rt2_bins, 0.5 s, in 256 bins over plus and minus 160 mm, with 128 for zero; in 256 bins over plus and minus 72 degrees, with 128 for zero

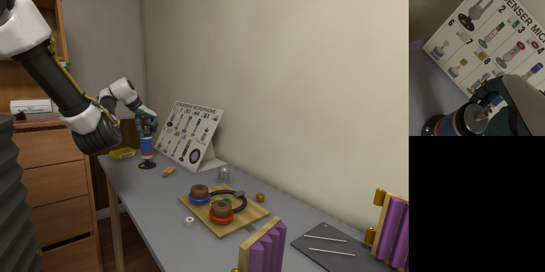R 492 -463 156, 0 0 -100, 53 -85 0, 40, tips 5 19 123, 26 74 125, 7 74 125, -10 42 56, -22 41 51. Base. Camera -488 -397 402, 91 -31 -26, -32 -95 2

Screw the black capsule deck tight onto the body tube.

0 128 128 128 128 128 126 191 122 112 135 130 137 131 127 138 132 128 128 128 128 128 128 128 128 128
